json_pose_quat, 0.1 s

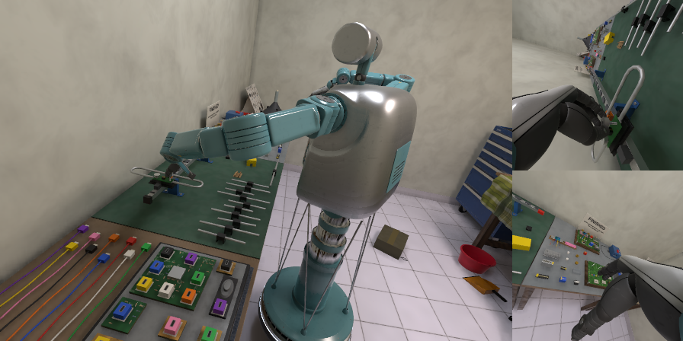R 414 -401 1085, 0 0 -100, 100 0 0, 96, tips 15 -12 123, 21 106 124, 4 106 125. L 458 481 921, 50 15 -85, -49 86 -14, 10, tips 16 -34 124, 25 -63 126, 6 -55 125. Base. Camera -285 946 1376, 55 -71 -44, -74 -66 14
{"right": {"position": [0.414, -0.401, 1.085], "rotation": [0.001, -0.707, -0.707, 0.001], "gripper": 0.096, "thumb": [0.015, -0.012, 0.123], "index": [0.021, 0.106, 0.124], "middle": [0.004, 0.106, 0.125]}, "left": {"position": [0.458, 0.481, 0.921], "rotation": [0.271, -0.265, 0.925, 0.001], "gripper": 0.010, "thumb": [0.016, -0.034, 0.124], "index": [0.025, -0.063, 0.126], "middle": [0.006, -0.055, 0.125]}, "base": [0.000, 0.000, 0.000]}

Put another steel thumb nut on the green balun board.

{"right": {"rotation": [0.000, -0.707, -0.707, 0.000]}, "left": {"position": [0.457, 0.481, 0.918], "rotation": [0.275, -0.266, 0.924, -0.004], "gripper": 0.000, "thumb": [0.018, -0.042, 0.121], "index": [0.022, -0.051, 0.123], "middle": [0.007, -0.056, 0.125]}}
